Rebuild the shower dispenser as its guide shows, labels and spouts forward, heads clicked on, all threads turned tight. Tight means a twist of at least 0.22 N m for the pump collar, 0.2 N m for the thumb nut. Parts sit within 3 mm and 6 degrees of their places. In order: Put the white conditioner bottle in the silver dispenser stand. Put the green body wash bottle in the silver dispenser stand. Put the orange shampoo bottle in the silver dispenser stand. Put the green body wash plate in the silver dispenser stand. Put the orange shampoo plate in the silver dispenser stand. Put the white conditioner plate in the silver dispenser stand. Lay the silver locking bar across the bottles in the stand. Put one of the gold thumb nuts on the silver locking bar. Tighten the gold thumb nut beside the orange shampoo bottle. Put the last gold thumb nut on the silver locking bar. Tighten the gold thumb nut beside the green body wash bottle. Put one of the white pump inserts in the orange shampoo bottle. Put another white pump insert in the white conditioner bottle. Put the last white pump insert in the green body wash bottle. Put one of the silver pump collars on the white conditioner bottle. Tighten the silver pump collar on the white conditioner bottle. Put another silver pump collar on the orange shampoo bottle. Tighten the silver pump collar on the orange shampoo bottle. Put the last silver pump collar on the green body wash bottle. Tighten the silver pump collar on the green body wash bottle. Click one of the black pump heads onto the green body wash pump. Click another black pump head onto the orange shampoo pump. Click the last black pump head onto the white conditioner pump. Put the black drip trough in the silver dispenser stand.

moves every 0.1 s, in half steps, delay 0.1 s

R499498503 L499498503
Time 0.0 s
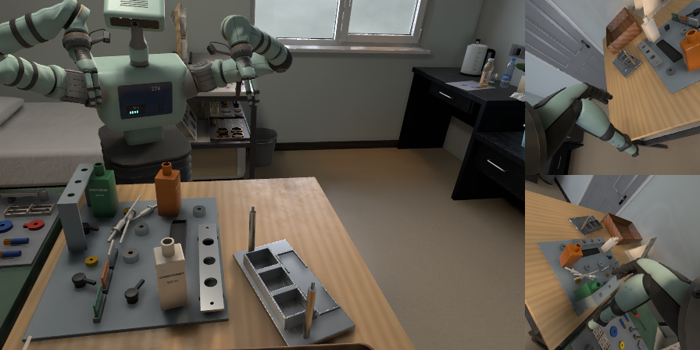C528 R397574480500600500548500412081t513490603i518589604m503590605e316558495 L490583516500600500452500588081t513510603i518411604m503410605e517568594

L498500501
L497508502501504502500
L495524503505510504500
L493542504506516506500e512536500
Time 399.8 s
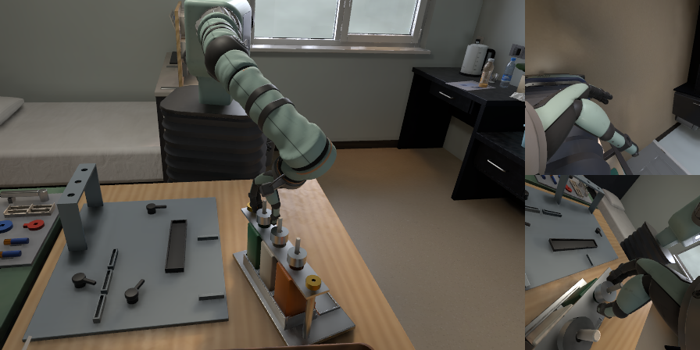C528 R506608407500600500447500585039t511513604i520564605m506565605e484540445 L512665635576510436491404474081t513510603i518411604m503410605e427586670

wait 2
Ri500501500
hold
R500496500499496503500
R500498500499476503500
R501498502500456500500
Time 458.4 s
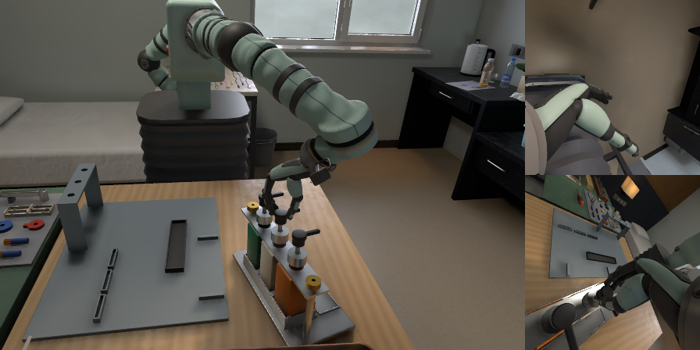C528 R513596392498600495420502560021t512522604i521555605m506557605e491533437 L478665631590510458498404473081t513510603i518411604m503410605e387586643

R501498506499506498500
Rt501501500i499500500m499498500
R502498503498502501500t501506499i498497499m499497499
Rt501512497i498495498m499495498
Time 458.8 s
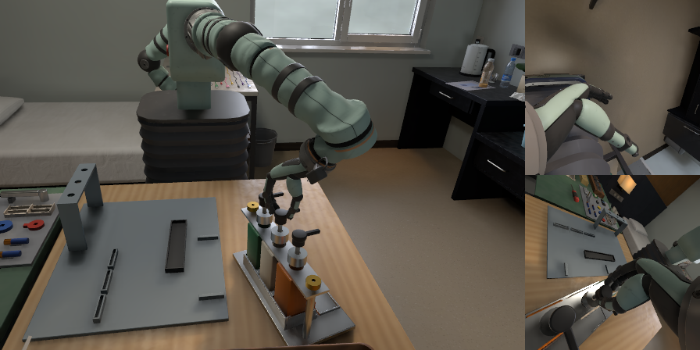C528 R513597393499600494422503562020t513522605i521555605m505555605e491533437 L478665631590510458498404473081t513510603i518411604m503410605e387586643

Rt501515496i498493498m500494498
Rt501515496i499493498
Rt501513496
Rt500510498i499494499m500496499
Rm500497499
Rt500509498
Rt500508498i499496499m500498499
R502498503500502500500t500506498i500497499
R502498503500504500500t500504499i500498500m500499500
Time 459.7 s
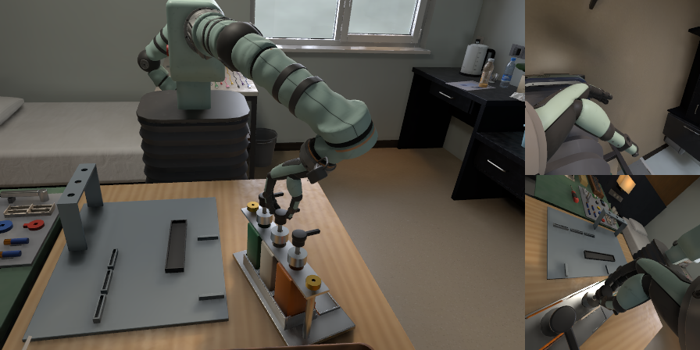C528 R513596393498600494422503563019t512524605i520555605m505555605e491533437 L478665631590510458498404473081t513510603i518411604m503410605e387586643

R503498505502506499500
R503496505502508499500t500506498i499496499m500498499
R503496505501510497500
Rt499505499i499497499m500499499
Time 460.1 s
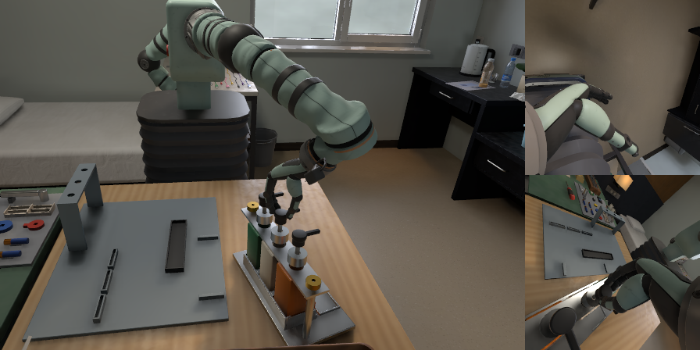C528 R514596393499600495425502566019t512523604i521555606m505555605e492534437 L478665631590510458498404473081t513510603i518411604m503410605e387586643

R501496506502504499500t499507499i499496499m500499500
Rt500511498i499494499m500497499
R503496505500502500500t501514496i499493498m500495498
R503496505500502500500t500512497i499494498m500496499
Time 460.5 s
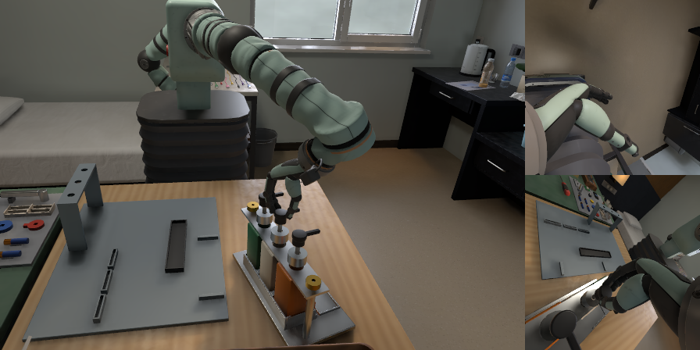C528 R513596393500600496427502569018t512524605i521555606m505554605e492534437 L478665631590510458498404473081t513510603i518411604m503410605e387586643

Rt500509498i499495499m500497500
Rt500507499i499496499m500498500
Rt500505499i499497499m500499500
Rt500504499i499497499
Rm499500500
Rt500504499i499498500
Rt500503499
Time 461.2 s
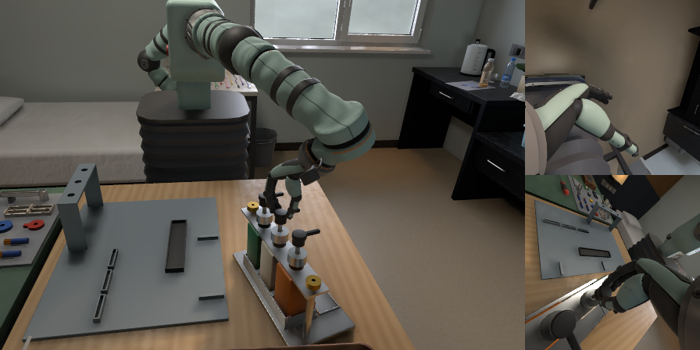C528 R514596393500600496428502569019t512523605i521555606m505554605e492534437 L478665631590510458498404473081t513510603i518411604m503410605e387586643

hold
R503498505500504500500m501501500
R503498505502506499500t500503500m501500500
R504496507503508498500
R504496507503508498500t500504499i499496499m500499499
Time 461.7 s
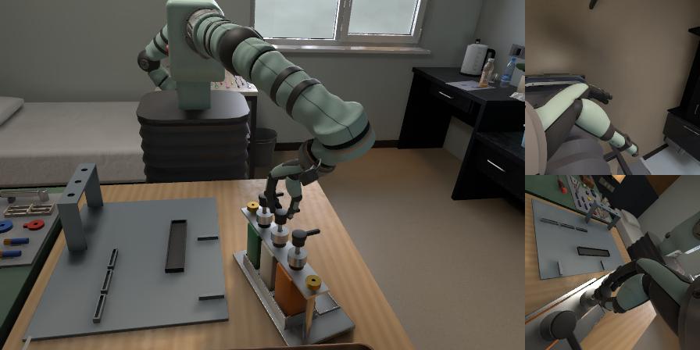C528 R514596393500600497430502571020t512522605i521555606m506555605e493536437 L478665631590510458498404473081t513510603i518411604m503410605e387586643

R503496505503506498500i499497499
R500498504502504499500t499503499
hold
R502496503500502500500t500506499i500496499m500499500
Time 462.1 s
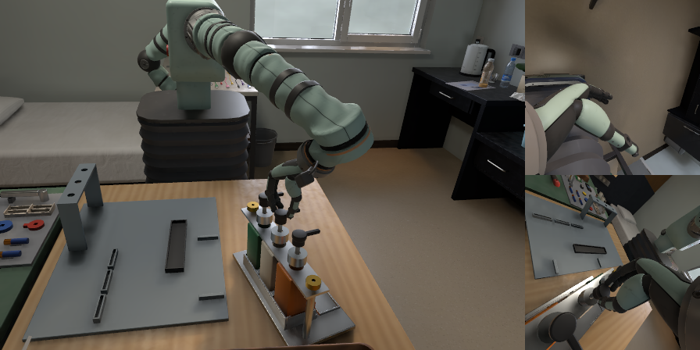C528 R514597394501600499433502574019t512522605i520555606m505554604e493536437 L478665631590510458498404473081t513510603i518411604m503410605e387586643

Rt500510498i499494499m500498500
Rt501511497i499494498m500497499
Rt500508499i499495499m500499500
Rt500506499
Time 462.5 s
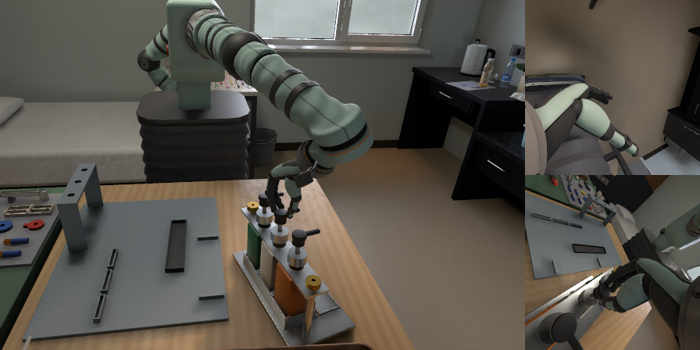C528 R514596393501600499434501575017t512524605i520555606m505552604e493537437 L478665631590510458498404473081t513510603i518411604m503410605e387586643

R501496506t500504499i499496499m500501500
Rt500503499m500501500
Ri499497499
Rt500502499
Rt500501500i500499500
Rt500500501i500501500
Rt500499500i500502500m500501500
Rt500499500i500502500m500502500
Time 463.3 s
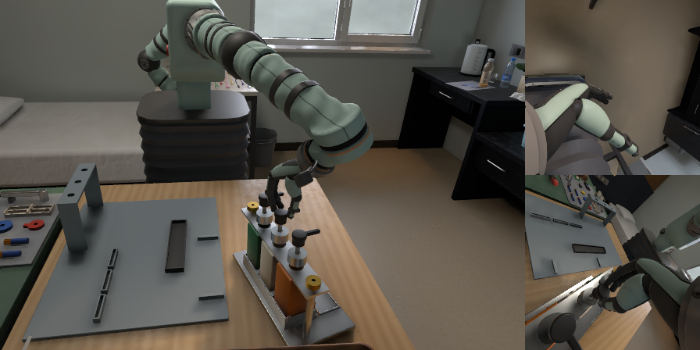C528 R514596394501600499434501575020t512522605i520556606m505553604e493537437 L478665631590510458498404473081t513510603i518411604m503410605e387586643

Rt500498499i500503500m500503500
Rt500494500i500506500m500507501
Rm500507501
Rt501496500m500506501
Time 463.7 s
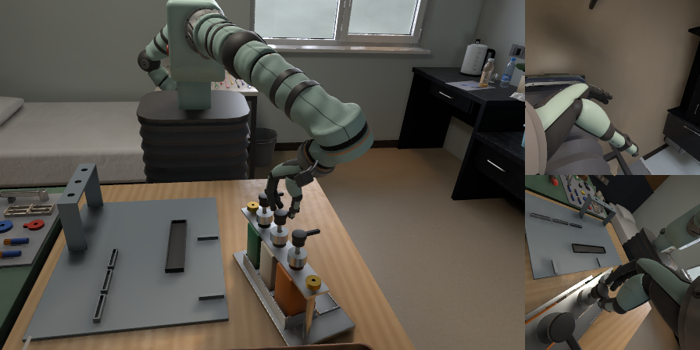C528 R514596394501600499434501575028t512519605i520560606m505558605e493537437 L478665631590510458498404473081t513510603i518411604m503410605e387586643

hold
hold
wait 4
R499500503
R500500504501500502500
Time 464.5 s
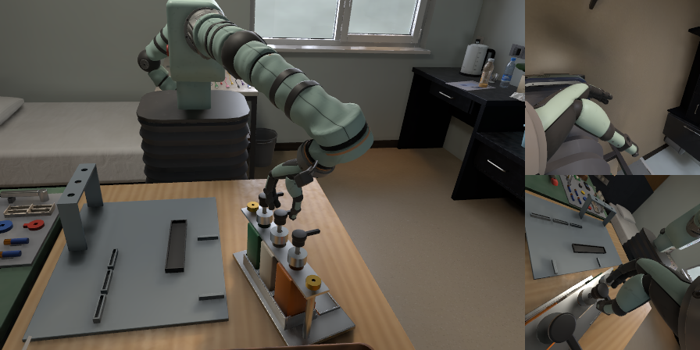C528 R514596394501600499434501575034t513516605i520563606m506562606e493537437 L478665631590510458498404473081t513510603i518411604m503410605e387586643

R500500504502498503500
R500500504
R500498504499500503500
hold
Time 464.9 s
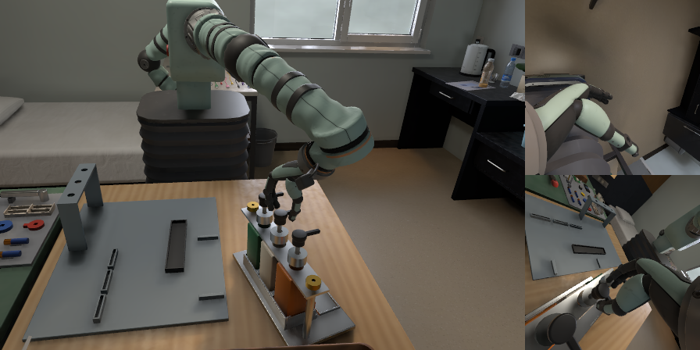C528 R514597394500600500433500574034t513516605i520563606m506562606e494538438 L478665631590510458498404473081t513510603i518411604m503410605e387586643

hold
hold
R501498502
hold
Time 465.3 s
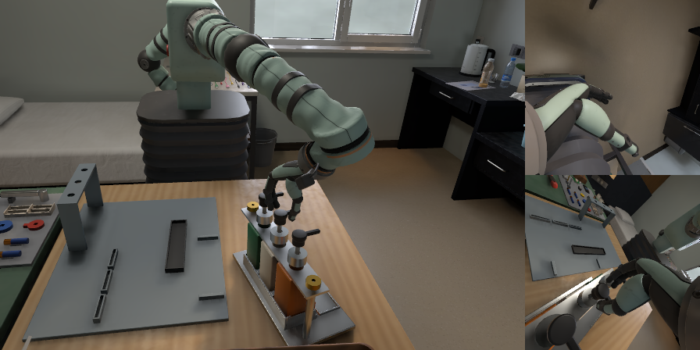C528 R514597394499600500433499574034t513516605i520563606m506562606e495539438 L478665632590510458498404473081t513510603i518411604m503410605e387586643

hold
hold
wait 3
R497496499
R495496496
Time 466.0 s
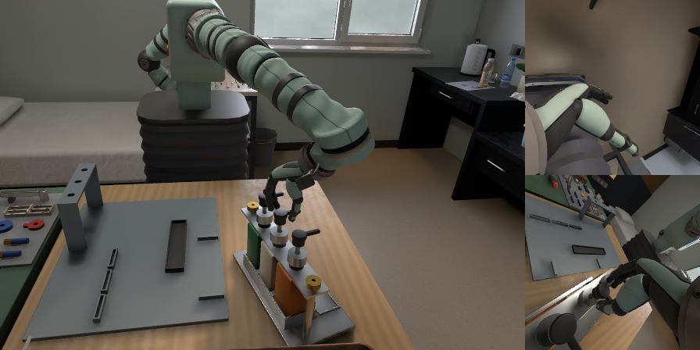C528 R514597394499600500433499574034t513516605i520563606m506562606e495539438 L478665631590510458498404473081t513510603i518411604m503410605e387586643

R495496496501500497500
R496496498
R497496499
hold
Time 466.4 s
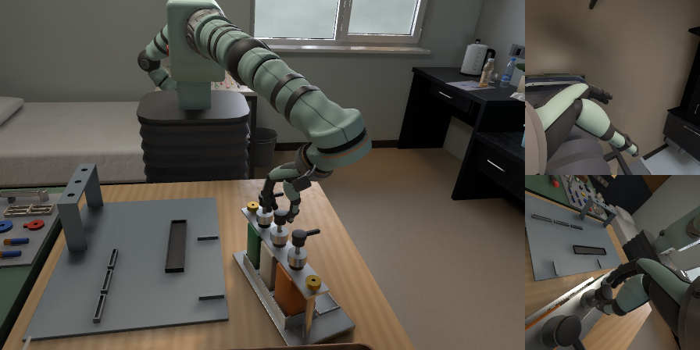C528 R513597393500600501433500575034t513516605i520563606m506562606e496540438 L478665631590510458498404473081t513510603i518411604m503410605e387586643

R501498502
hold
hold
hold
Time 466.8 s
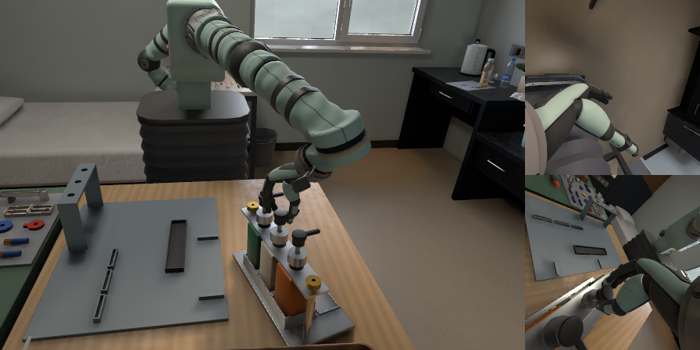C528 R513597392500600500433500574034t513516605i520563606m506562606e497541439 L478665631590510458498404473081t513510603i518411604m503410605e387586643

hold
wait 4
R499496503500496500500
R499496503500492500500
R500496504498488501500
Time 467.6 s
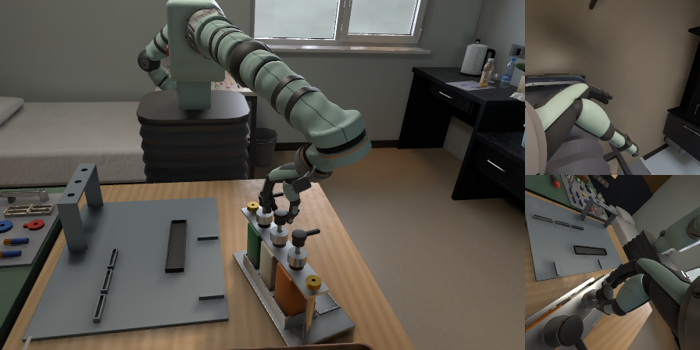C528 R513597392500600500432500573034t513516605i520563606m506562606e496540438 L478665631590510458498404473081t513510603i518411604m503410605e387586643

R501496502498482501500
R501496502500478500500
R501498502500476500500
R499498503500478500500
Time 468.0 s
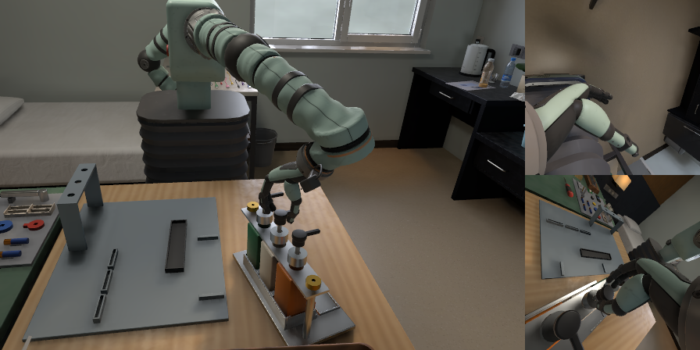C528 R513597392500600500422500563034t513516605i520563606m506562606e494536437 L478665631590510458498404473081t513510603i518411604m503410605e387586643

R499496503500484500500
R499496503500490500500
R501498502500494500500
R502496503498496501500
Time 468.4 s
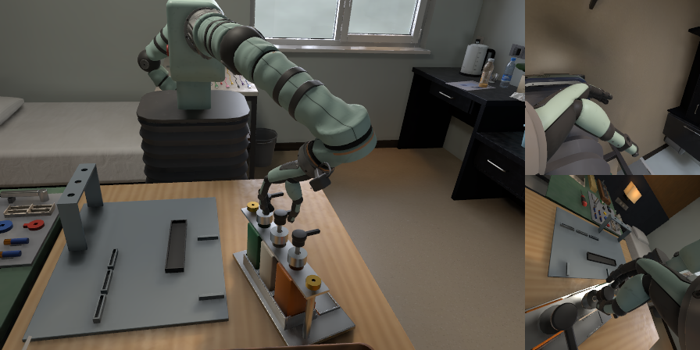C528 R512597392500600500416500554034t513516605i520563606m506562606e492534437 L478665631590510458498404473081t513510603i518411604m503410605e387586643

hold
R499496503500498500500
hold
hold
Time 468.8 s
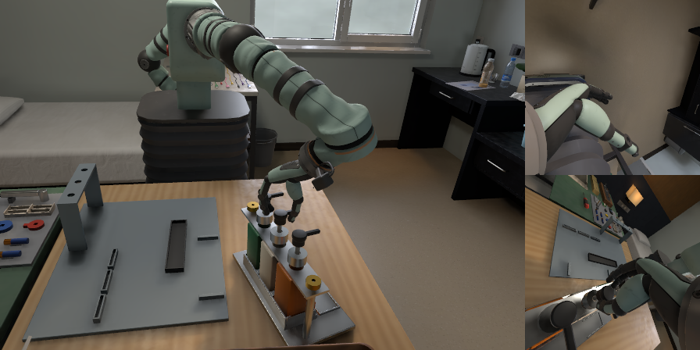C528 R512597392499600500415500552034t513516605i520563606m506562606e492534437 L478665632590510458498404473081t513510603i518411604m503410605e387586643

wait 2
Rt500506500i500493500m500494500
hold
Ri500493500
Ri500498500
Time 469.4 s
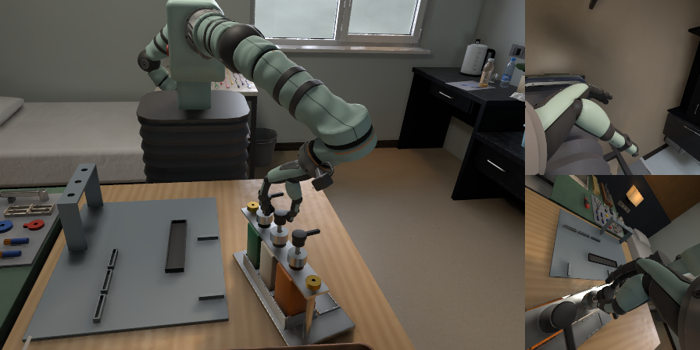C528 R512597392500600500415500552024t513520605i520557606m505557606e492534437 L478665631590510458498404473081t513510603i518411604m503410605e387586643

Rt500506499i499496499m500497499
Rt501513497i499493498m500494498
Rt501516495i499492497m499492496
Rm499492497
R502496503500502500500t501515495i499493498m499491497
R502496503502504499500t502516495m500491497
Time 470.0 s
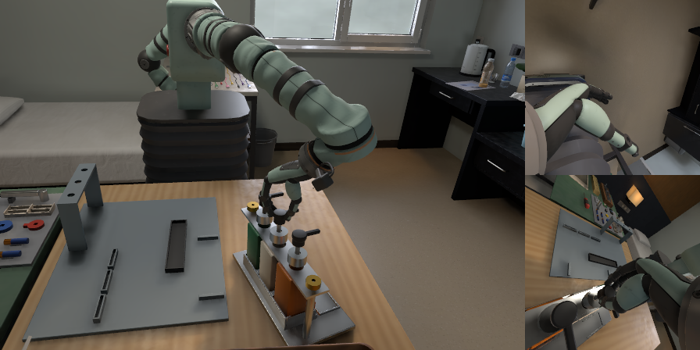C528 R513597392500600500415500552018t513524604i520553605m505555605e492534437 L478665631590510458498404473081t513510603i518411604m503410605e387586643

R499496503504506500500i499492498
R499496503504506500500
R501496502504506500500
R501496502502506499500t501514496i499494498m500492497
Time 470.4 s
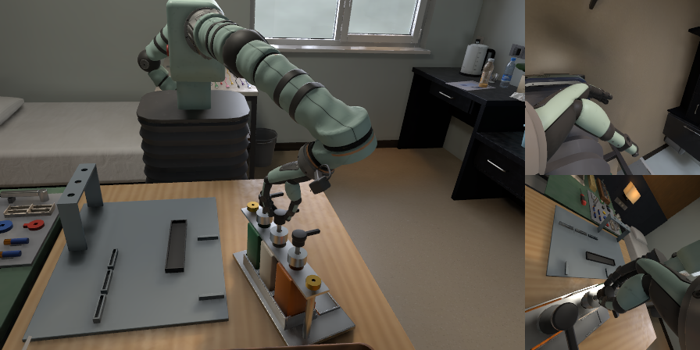C528 R513597392500600503417498556018t512524604i520553605m505555605e495537438 L478665631590510458498404473081t513510603i518411604m503410605e387586643

R499498503500504500500t501512497
Rt502511497i499495499m500493498
R500496504i499496499
Rt502510497m499494498
Rt502509498i499496499m499495498
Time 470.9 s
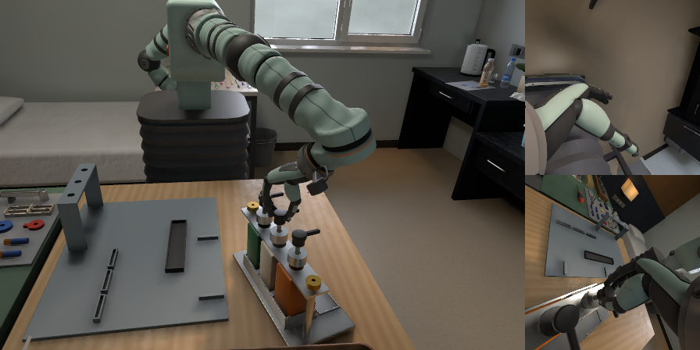C528 R512597392501600504418498557019t512523604i520553605m505555606e495538438 L478665632590510458498404473081t513510603i518411604m503410605e387586643

Rt502508498i499497499
Rt502507498
hold
Rt502508498
Rt502511498i499496499m500494498
Rt502514496i499495498m500493497
Rt502515496i499494498
Rt502514496
Rt503513497i499495499
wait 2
Rt501506499i500497499m500497499
Rt499500500i500500499m500499500
Rt500499500i500501500m500501500
R500498504t500499500i500502500m500502500
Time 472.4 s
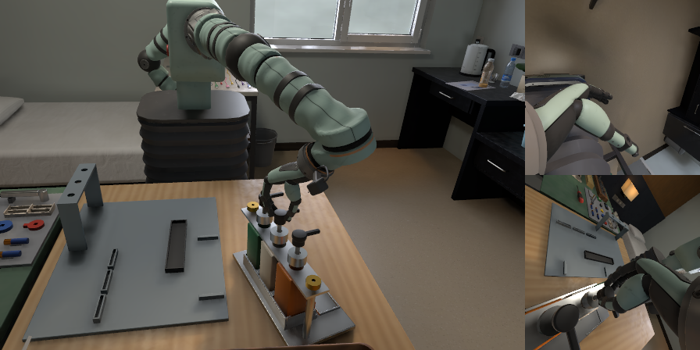C528 R512597392501600504418498557020t512522605i520553605m505556605e495538438 L478665631590510458498404473081t513510603i518411604m503410605e387586643

Rt500498499i500502500m500503499
Rt500498500i500503500m500503500
Rt500494500i500507500m500505500
Rt501495500
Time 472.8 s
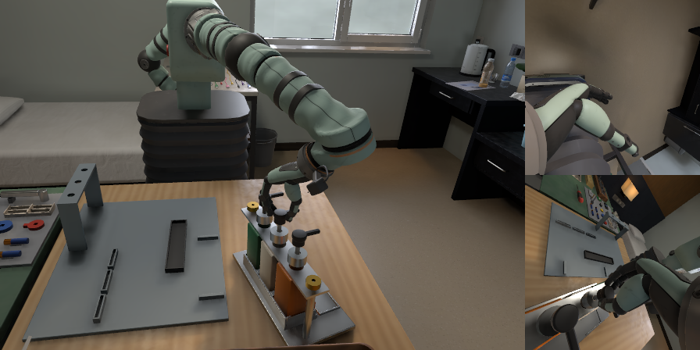C528 R512597392501600504418498557025t512520604i520556605m505559605e495538438 L478665631590510458498404473081t513510603i518411604m503410605e387586643

Rt501497500i500505500m500503500
hold
hold
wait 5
R499490503
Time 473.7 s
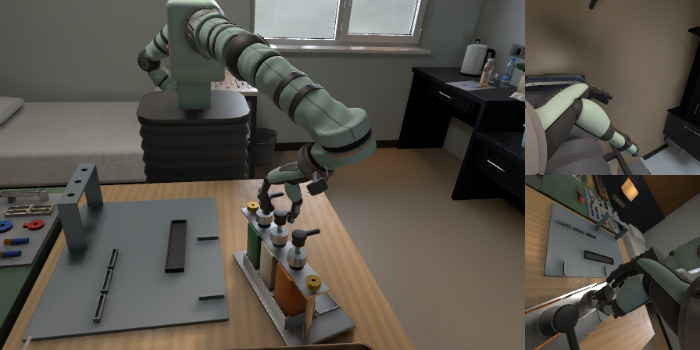C528 R512597392501600504418498557034t513516604i520562605m505562605e495538438 L478665631590510458498404473081t513510603i518411604m503410605e387586643

R499480503
R500468504
R500454504
R502446503
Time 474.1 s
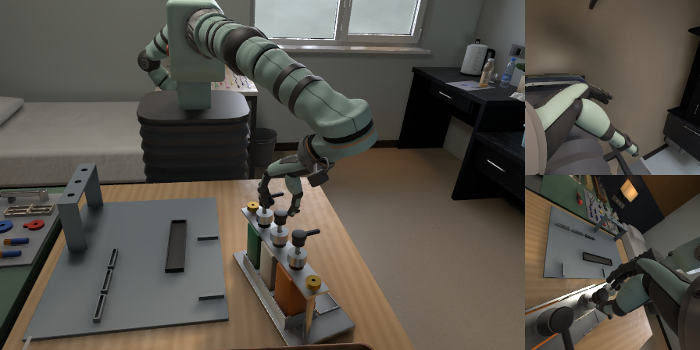C528 R512591392501600503418499557034t513516604i520562605m505562605e493533437 L478665631590510458498404473081t513510603i518411604m503410605e387586643

R500446504
R500456504
R501468502
R501480502
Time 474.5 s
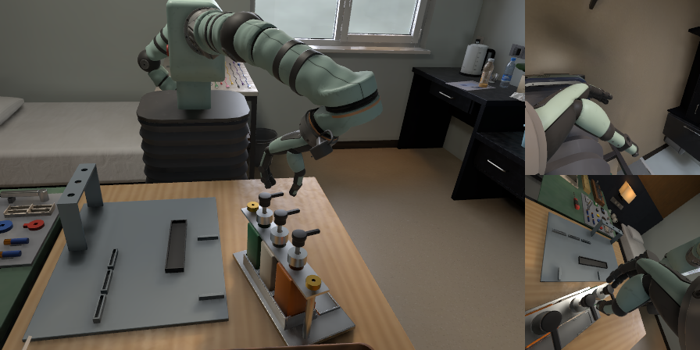C528 R512582392501600503418499557034t513516604i520562605m505562605e493528438 L478665632590510458498404473081t513510603i518411604m503410605e387586643

hold
hold
hold
B504501500
B517503499
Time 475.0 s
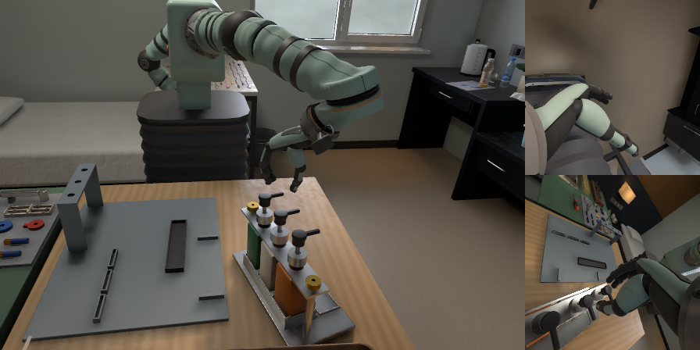C528 R512581392501600504418498557034t513516604i520562605m505562605e493528438 L478665631590510458498404473081t513510603i518411604m503410605e387586643

B532507498
B541509498
B541509498
B532506498
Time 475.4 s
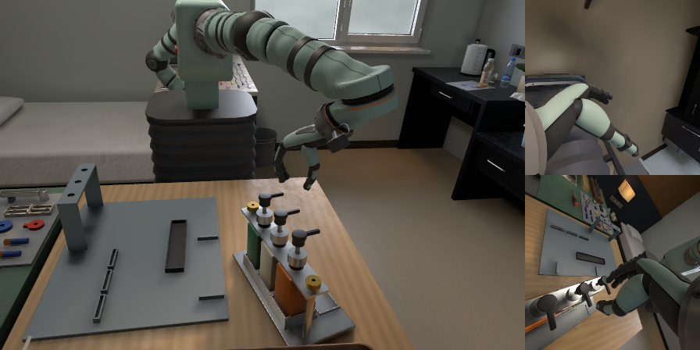C528 R525581397501600504418499558034t513516604i520562605m505562605e508528444 L491665637590509458497404473081t513510603i518411604m503410605e403586651

R492496498502500499500 B516503499
hold
hold
hold
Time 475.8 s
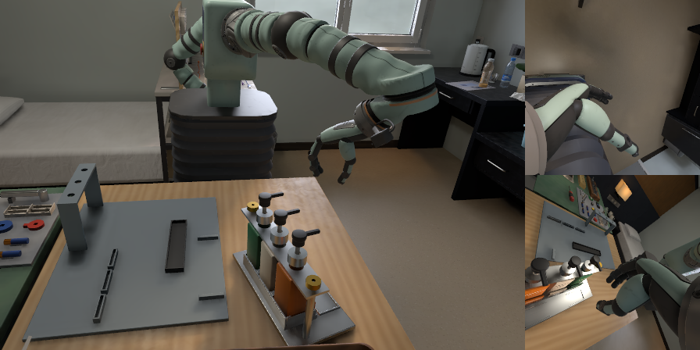C528 R532581399500600504419498558034t513516604i520562605m505562605e511528445 L499665639590510457498404473081t513510603i518411604m503410605e406586650

hold
hold
hold
hold
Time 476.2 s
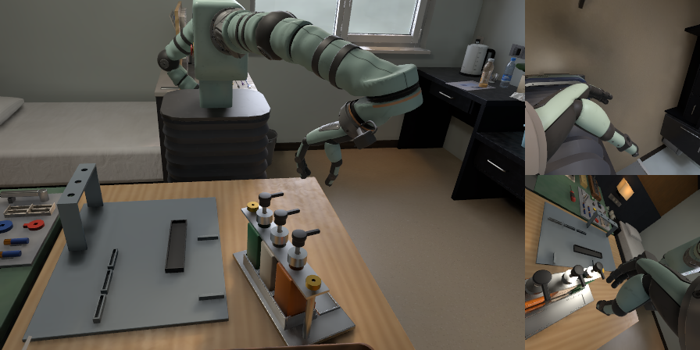C528 R530581399501600504419498558034t513516604i520562605m505562605e512528445 L497665639590510457497404473081t513510603i518411604m503410605e407586651

hold
hold
R482498504500498500500t500502500i500499500m500498500
R473498510500494500500t500505500i500496500m500495500
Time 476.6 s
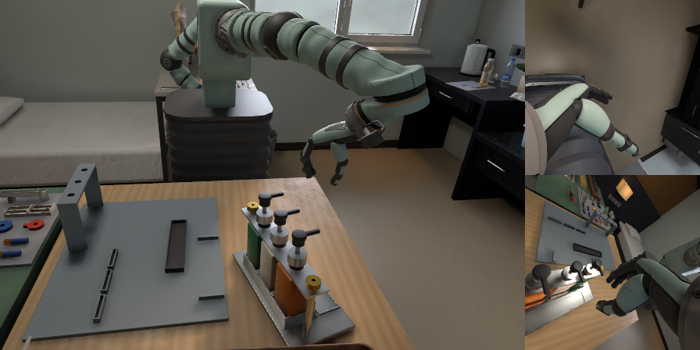C528 R530581399501600504418498558034t513516604i520562605m505562605e510527445 L497665639590510457497404473081t513510603i518411604m503410605e406586651

R461498517500490500500t500505500
R450500522498486501500t500505500i500496500m500495500
R433504525497484499500t500504500i500496500m500495500
R416506529499482498500t500504500i500496500
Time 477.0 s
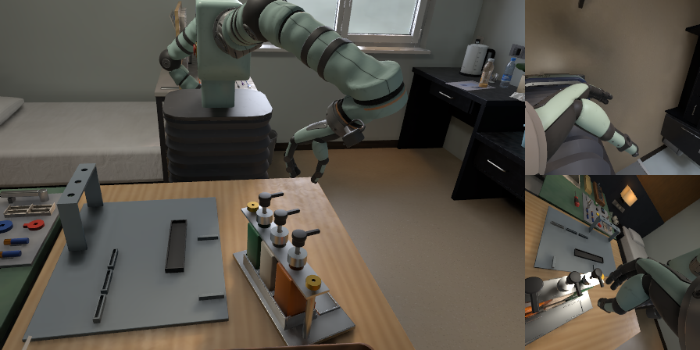C528 R520582402500600503414498550024t513521604i520558605m505557605e499513446 L497665639590510457497404473081t513510603i518411604m503410605e406586651

R406506530500478500500t500499500i500501500m500499500
R404506532500478500500t500505499i499498500m500498499
R406508530500478500500t500501500i500499500m500499500e453448527
R406508530500476500500t500504500i500498500m500498500
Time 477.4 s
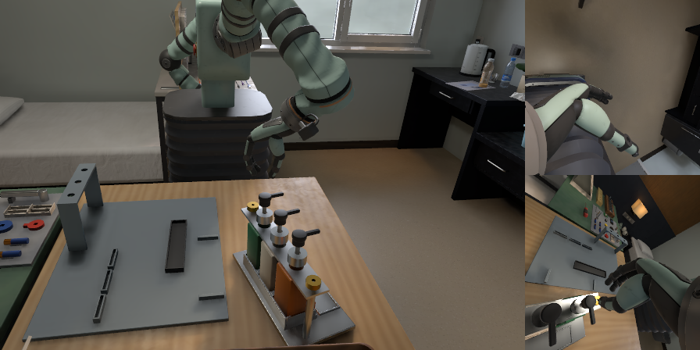C528 R499584408500600502407499536018t513524604i520556605m505554605e488498452 L497665639590510457497404473081t513510603i518411604m503410605e406586651

R406508530501476502500t501509498i500495499m500495499
R406508530499476503500t500500501i500499500m500501500
R410520530498476501500
R416536529498476501500t499496501m500503501
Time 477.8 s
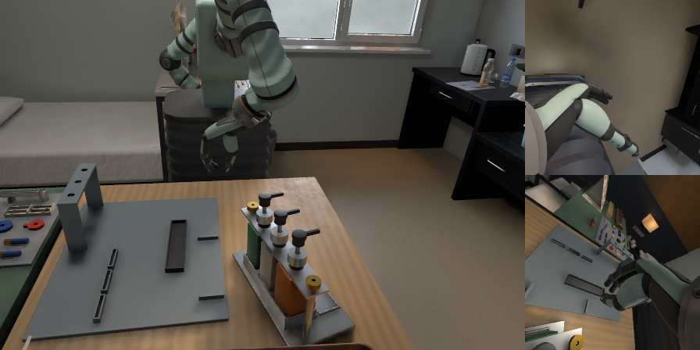C528 R478587414500600502402500519011t513528604i520553605m505552605e481490458 L497665639590510457497404473081t513510603i518411604m503410605e406586651

R436558521500476500500e490512492
R457578515500480500500e505534474
R475592509498482501500t500499500e523552462
R486596504498482501500
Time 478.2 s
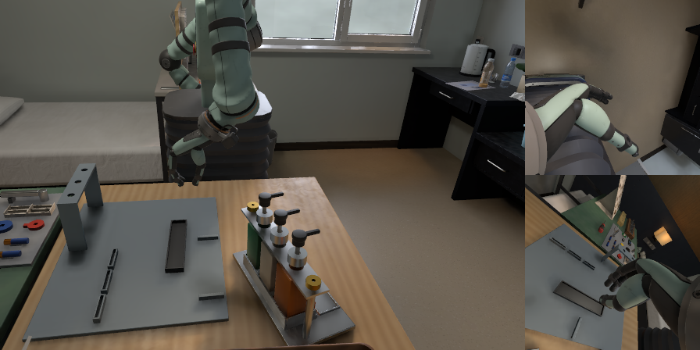C528 R464602419500600501400500503016t513526604i520553605m505554605e482497453 L497665639590509457497404473081t513510603i518411604m503410605e407586651

R490594504498484501500
R490588506497486499500
R490576506497486499500
R493562507500488500500
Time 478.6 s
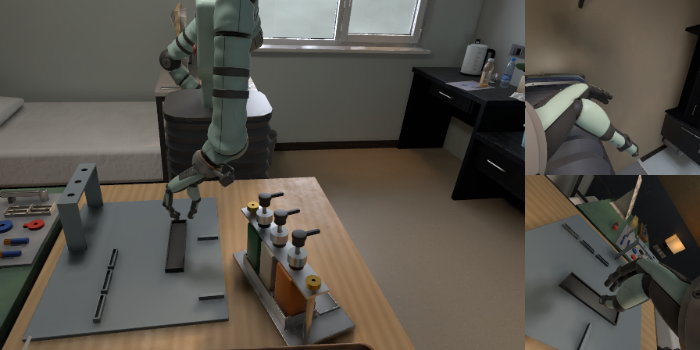C528 R462624419500600501400500491016t513525605i520553605m505554605e492512445 L497665639590510457497404473081t513510603i518411604m503410605e406586652

R494542506500492500500
R498526504
R501514502
R501504502
